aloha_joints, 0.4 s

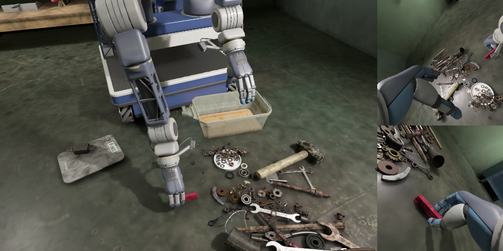R joints 14 90 11 82 10 -30 -20, 748 -173 24, 0 0 -100, 99 -13 0, 20, tips 13 21 105, 18 53 106, 3 53 106, -11 56 102. L joints -10 45 -1 132 10 -35 0, 634 67 279, 0 0 -100, -100 0 0, 81, tips 13 10 103, 18 -89 104, 3 -89 105, -11 -90 102. Torso joints 19. Camera 1187 -274 666, -74 25 -62, 35 94 -5
[-0.177, 0.792, -0.012, 2.310, 0.168, -0.605, 0.002, 1.00, 0.013, 0.010, 0.103, 0.018, -0.089, 0.104, 0.003, -0.089, 0.105, -0.011, -0.090, 0.102, 0.236, 1.578, 0.194, 1.435, 0.183, -0.522, -0.356, 0.24, 0.013, 0.021, 0.105, 0.018, 0.053, 0.106, 0.003, 0.053, 0.106, -0.011, 0.056, 0.102, 0.019]

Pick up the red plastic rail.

[-0.177, 0.792, -0.012, 2.309, 0.168, -0.605, 0.002, 1.00, 0.013, 0.010, 0.103, 0.018, -0.089, 0.104, 0.003, -0.089, 0.105, -0.011, -0.090, 0.102, 0.234, 1.605, 0.193, 1.403, 0.178, -0.518, -0.354, 0.00, 0.013, 0.029, 0.105, 0.018, 0.043, 0.106, 0.003, 0.043, 0.106, -0.011, 0.048, 0.102, 0.019]
